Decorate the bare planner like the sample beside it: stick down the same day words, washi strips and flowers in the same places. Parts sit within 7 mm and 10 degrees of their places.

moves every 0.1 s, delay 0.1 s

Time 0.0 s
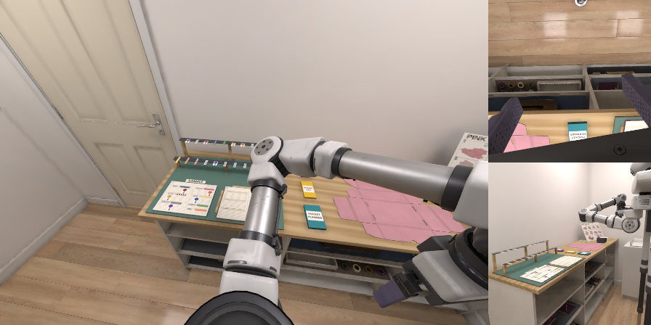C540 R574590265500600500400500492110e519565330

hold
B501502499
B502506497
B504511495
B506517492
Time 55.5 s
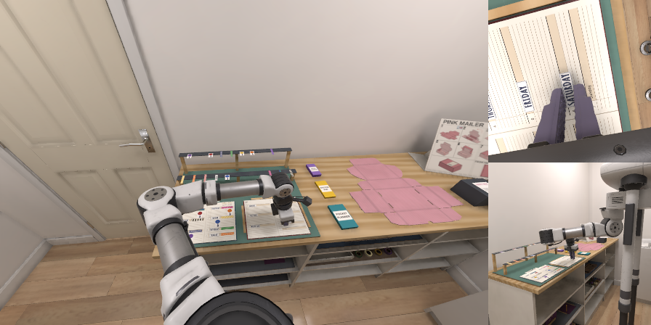C540 R543657341520598502509500400011e444594314

hold
hold
R500499501
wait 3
R500504500
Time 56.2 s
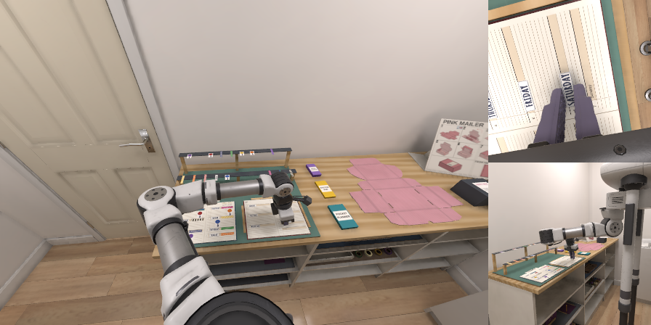C540 R543657341520598502509500400011e444594314

R499507501
R499506501
R500503500500500500508
hold
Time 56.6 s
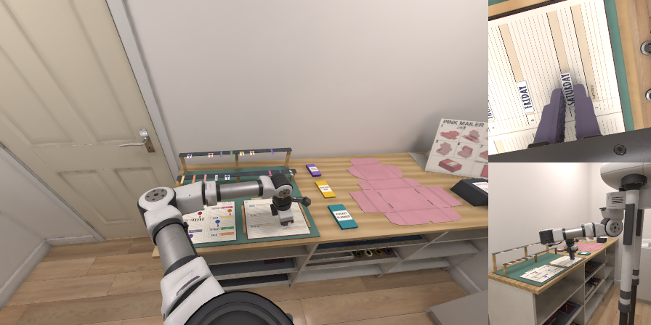C540 R543659341520598502509500400011e444594314

hold
hold
hold
R500496500
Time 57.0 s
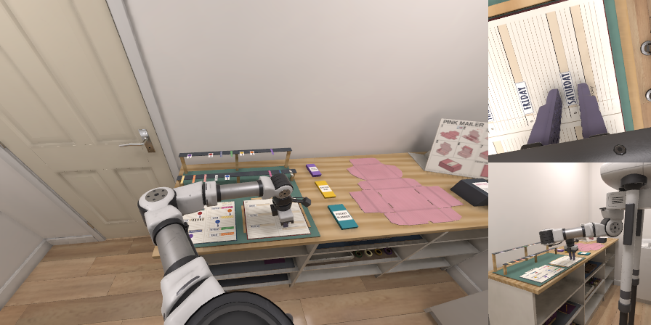C540 R543659341520598502509500400019e444595314

R500492500
hold
R499497500
hold
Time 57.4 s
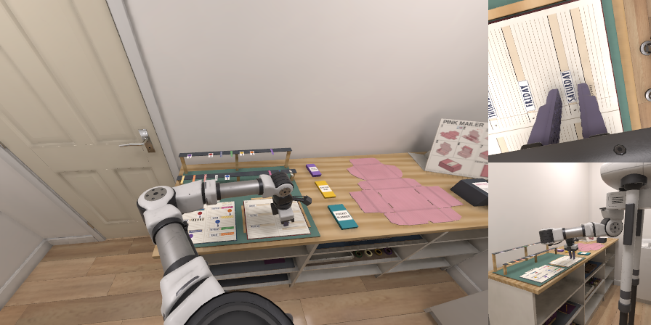C540 R543657341520598502509500400019e444594314

hold
R508501494498500506500
R515502489495500511500
R513504491496500509500
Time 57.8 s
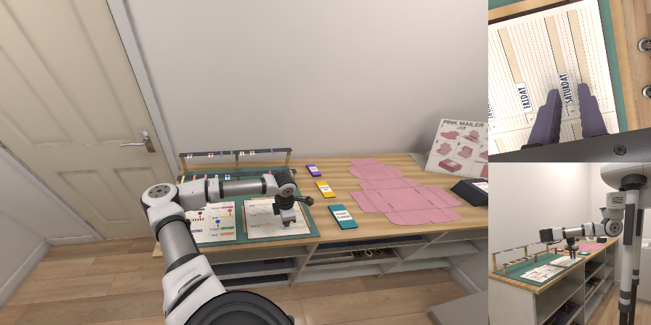C540 R545657340515599500509499400019e446593316

R505506496
R500508500
R500509500
R500506500
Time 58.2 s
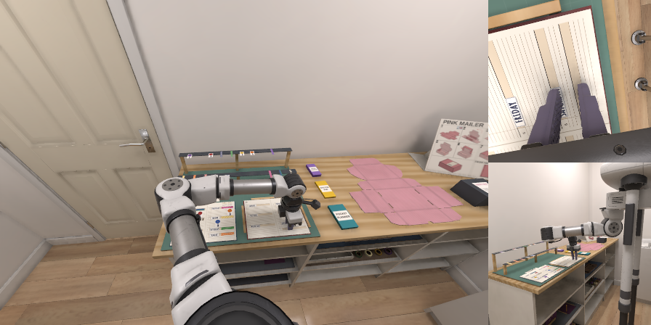C540 R547660338510599498510497401019e453591320

hold
hold
R500497499
R498490501499499499500
R487487509500489499500e487498492
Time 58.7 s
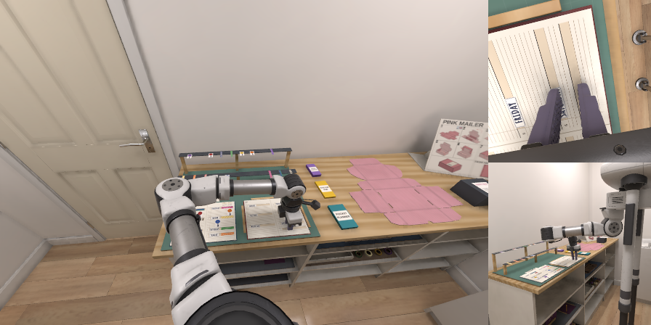C540 R547659338510599498510497401019e452591320

R473488518501478499500
R459488527501473498500
R450486534501472498500
R446485537501472499500
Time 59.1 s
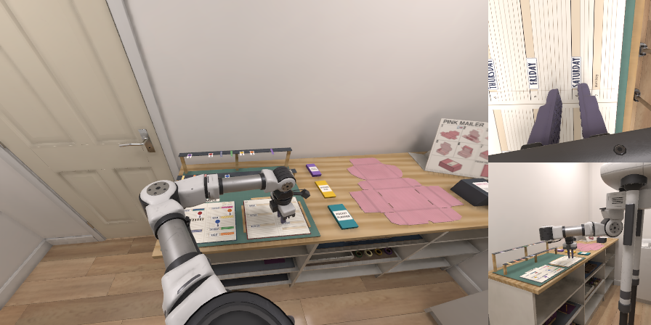C540 R537654345512599501534497406019e444590314

R446485536501472499500
R445486536502472499500
R445485537502472499500
R445485537502472500500e485496482
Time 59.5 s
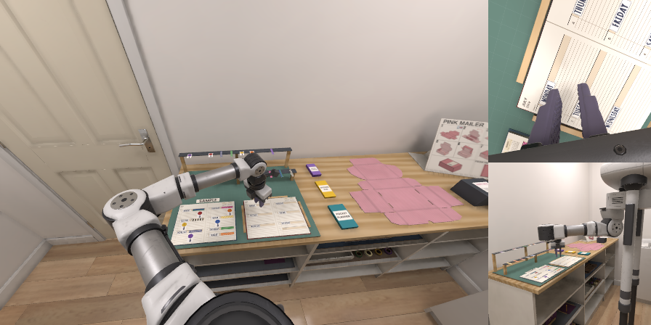C540 R514648360512599508569498428019e432586303

R445485537502472500500e488496486
R444487536502472500500
R445487536502472500500
R447488535502472501500
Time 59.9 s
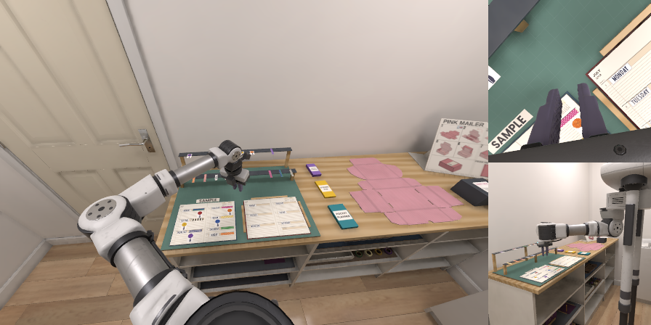C540 R491641375508599515592498461019e427584297

R452494531502472501500
R462498525502475501500
R473500518502480501500
R486501509501489501500
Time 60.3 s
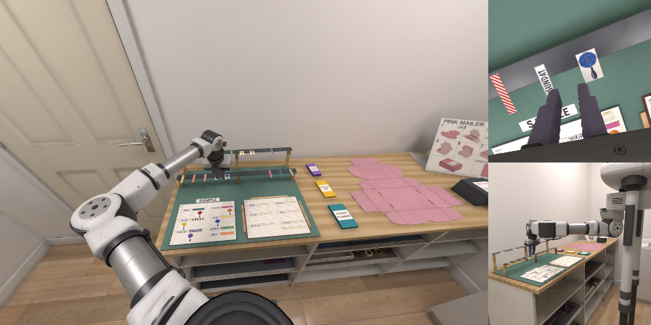C540 R471638388501598519600500499019e427581297

R495500503501496500500
hold
hold
hold
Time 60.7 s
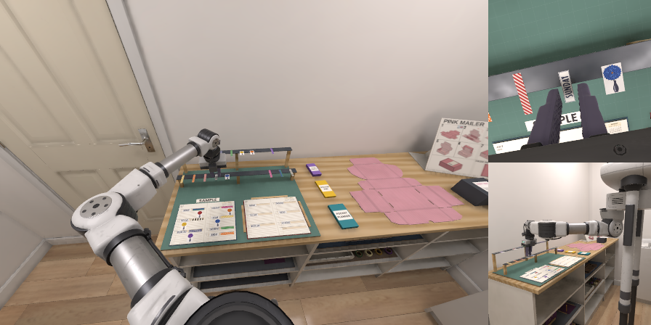C540 R467638391498598521600500510019e427581297

hold
R501501499
hold
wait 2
R499506500
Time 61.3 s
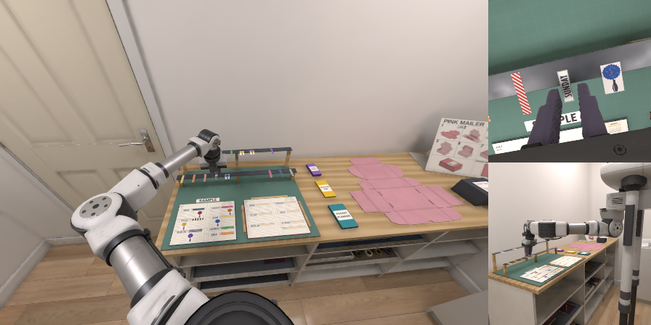C540 R467638390498598521600500510019e427581297

R498511500500500500497
R498511500
R499506500
hold
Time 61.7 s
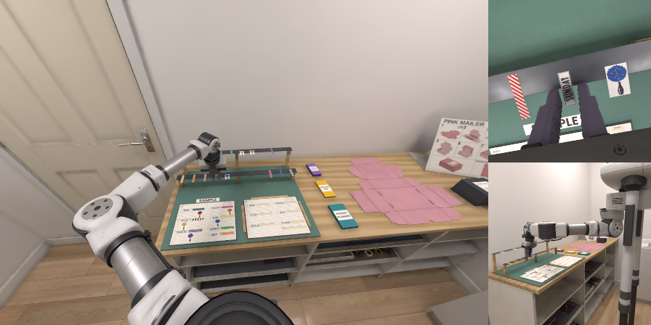C540 R467641390498598521600500509016e427582297

R500501500500500500497
hold
R500500500500500500497
hold
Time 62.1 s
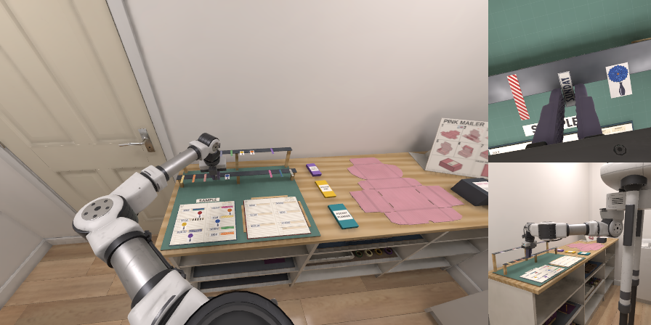C540 R466642390498598521600500510012e427583297

hold
hold
R500499500
R500494499
R502489497500502500500
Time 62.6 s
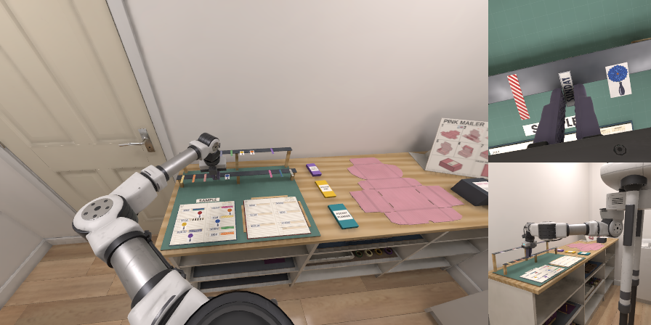C540 R467641390498598521600500510012e427583297

R514491489500511500500
R528496480500522500500
R542502471500527501500
R551506465500528500500
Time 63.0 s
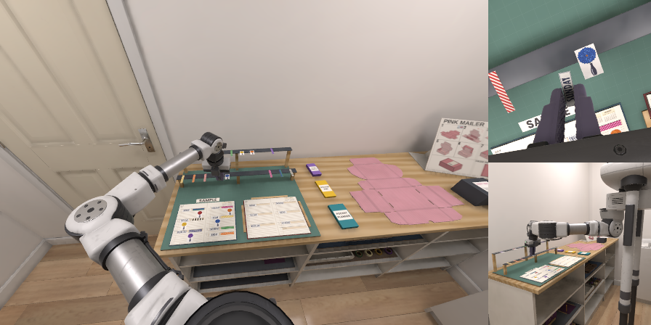C540 R474638384502598521599500489012e426581295

R555510461500528500500
R555511461500528500500
R555512461500528500500e504511506
R555512461499528500500
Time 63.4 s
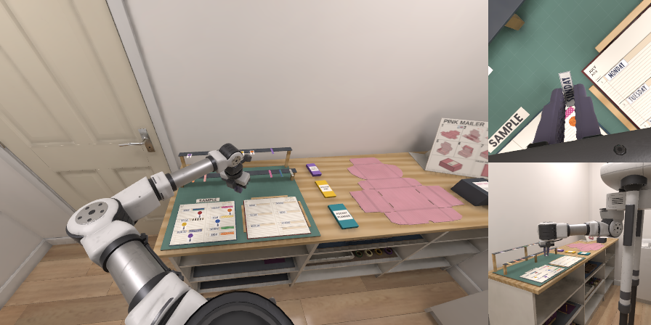C540 R500643367511598518584501446012e426584296

R555512460499529500500
R555511461500528499500
R555511461500528499500
R553511461499528500500
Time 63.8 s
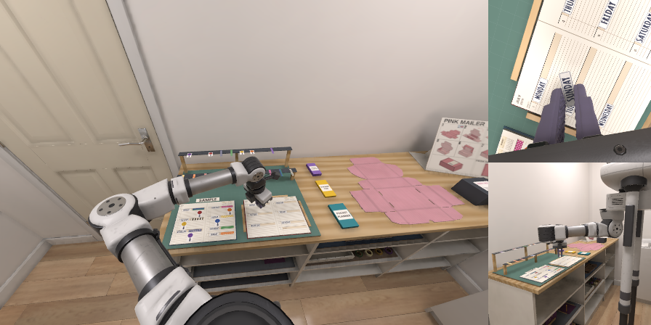C540 R520647352516598513560501420012e430586300

R550511463499528500500
R545512466500527499500
R532514475500525499500
R519515486500520499500
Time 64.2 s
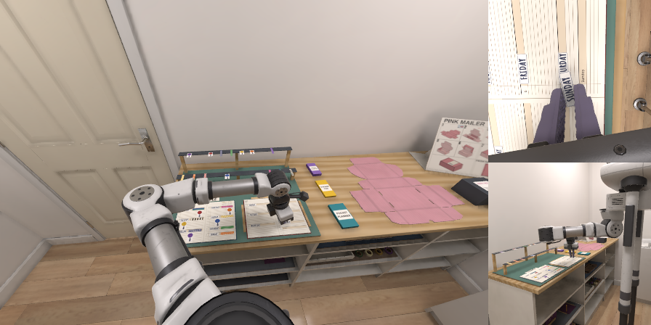C540 R540652337520598505524500403012e440588311

R508510495500512500500
hold
R500500500
hold
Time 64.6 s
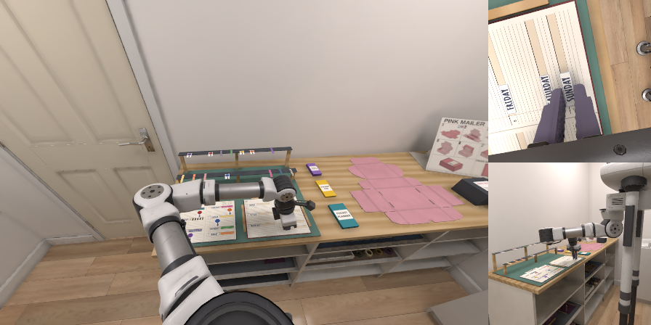C540 R544655335520598502509500400012e443591314

hold
R500504500
R500508500
R500507500
R500503500500500500507
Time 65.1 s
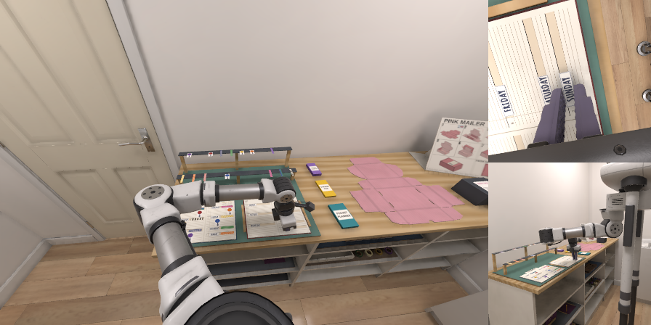C540 R544657335520598502509500400012e443591313

R500501500
hold
hold
R500499500
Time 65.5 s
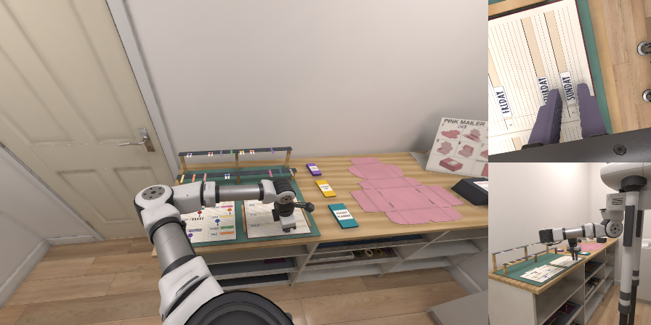C540 R544658335520598502509500400019e443592313

R500495500
R499492500
R499494500
R500498500
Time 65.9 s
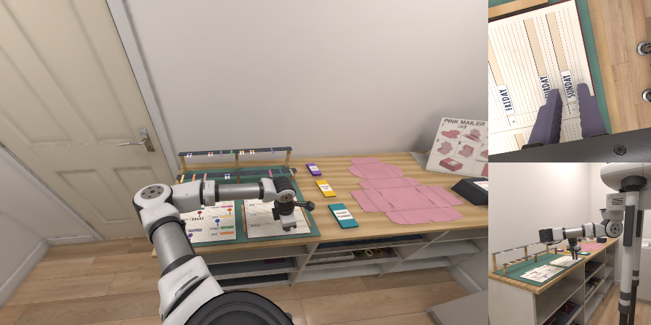C540 R543655335520598502509500400019e443591313

hold
hold
R508501494497500506500
R515503488495500511500
R514505490496500509500
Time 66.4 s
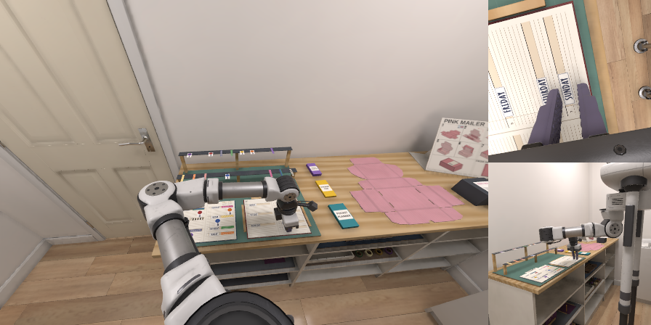C540 R547656333513599499509497400019e450589318

R505506497
R500507500
R499508500
R500506500
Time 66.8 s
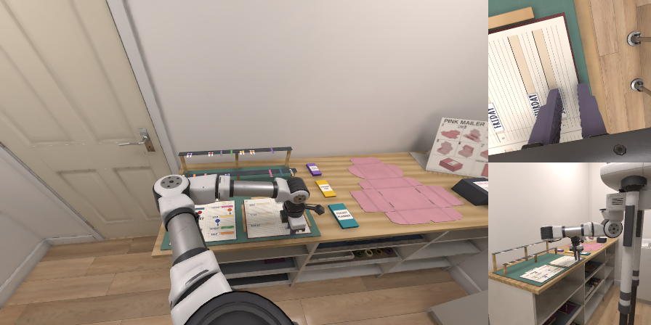C540 R548658332510599497510496401019e453589320

R500506500
hold
hold
R500498500
R500491502499498500500
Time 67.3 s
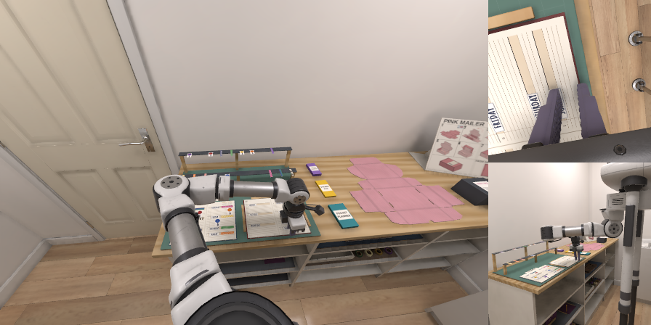C539 R548658332510600498510497401019e453589321

R501487513500487499497
R501486526501475498496
R501486540501469498500
R501484550501468498500
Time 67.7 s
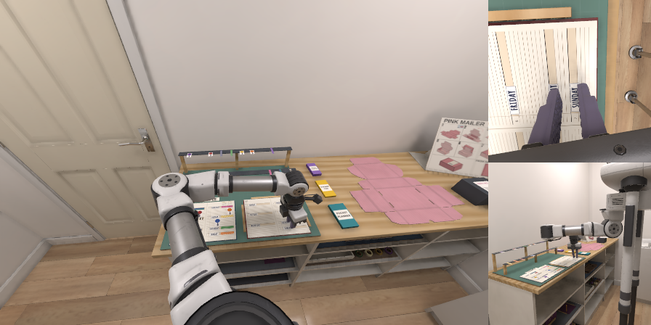C540 R548653339512599501533497406019e452587320

R501484553502468498500
R501483554503468499500
R501483554503467499500
R500483554502467499500
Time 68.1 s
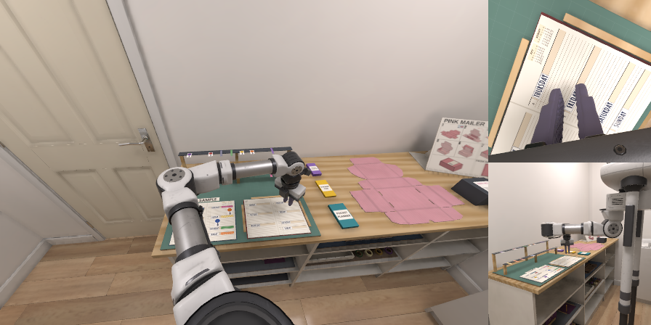C540 R549646361511599509572498430015e456584322

R500484554502468500500e521494510
R500484553503468500503
R500487551503468500500
R499490547503468501500
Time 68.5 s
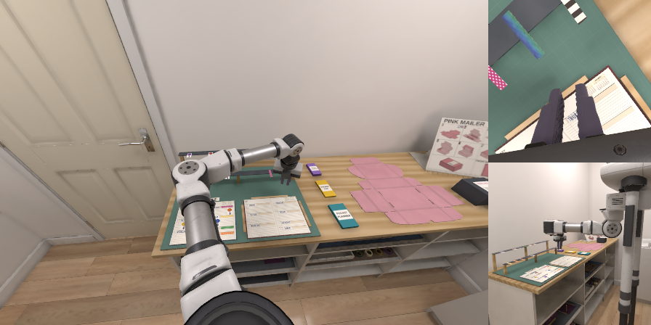C540 R548639383506598516596499471016e465581327

R499495537502471501500
R499499526502477501500
R499501514502487501500
R500500505
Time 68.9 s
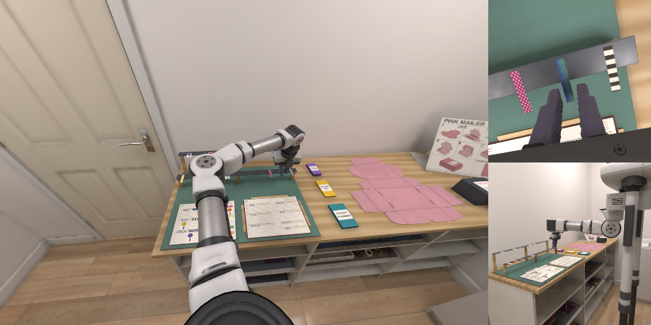C540 R548637397498598520600500508018e476579330

hold
R500500500500500500500
hold
hold
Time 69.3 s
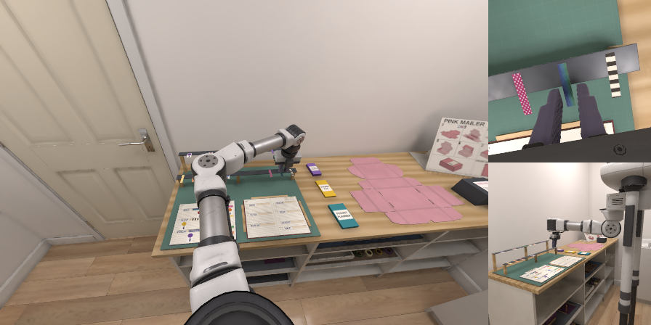C540 R548637398498598521599500510018e477578331

R499505499500501500500
R498510499500501500497
R498510499
R500506500
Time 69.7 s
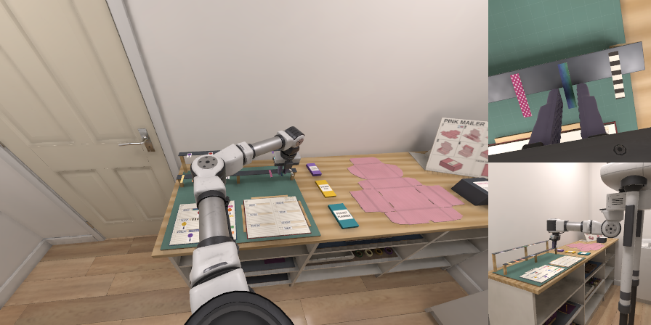C540 R547640398498598521600500509018e476580331

hold
R500501500500500500497
hold
R500500499500500500497
